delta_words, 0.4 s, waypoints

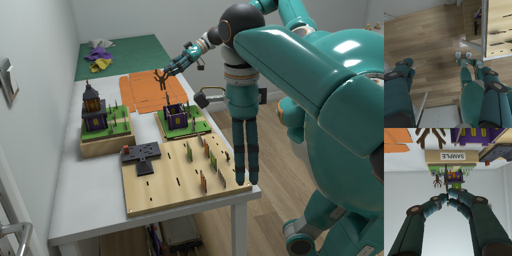R -125 437 1283, -83 42 -36, 38 -2 -92, 0, tips 0 -10 145, 12 8 146, -12 7 147. L 68 359 548, 0 100 0, 1 0 100, 126, tips 0 75 145, 12 -74 147, -12 -74 147. Base. Camera 631, -4 48 88, 100 7 0

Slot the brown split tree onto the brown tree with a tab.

R right 4 down 32 away 30 cw 6t500506497i500496498m500495498 L near 1 tipaway 0 B500500500
